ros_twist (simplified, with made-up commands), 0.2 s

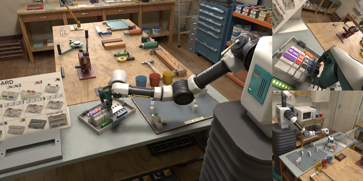R 569 -477 82, 0 1 -100, 60 -80 -1, 25, tips 14 19 124, 15 73 125, 7 45 62, -10 43 56, -22 42 50. Base. Camera 554 555 812, -12 -84 -53, -99 15 -1

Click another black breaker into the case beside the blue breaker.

twist: {linear: {x: 0.000, y: -0.001, z: -0.055}, angular: {x: 0.00, y: 0.00, z: 0.00}}
gripper: {position: 0.010}
thumb: {thumb_x: 0.000, thumb_y: 0.000, thumb_z: 0.000}
index: {index_x: 0.000, index_y: 0.000, index_z: 0.000}
middle: {middle_x: 0.000, middle_y: 0.000, middle_z: 0.000}
ring: {ring_x: 0.000, ring_y: 0.000, ring_z: 0.000}
little: {little_x: 0.000, little_y: 0.000, little_z: 0.000}
cmd_vel: {linear: {x: 0.000, y: 0.000}, angular: {z: 0.00}}
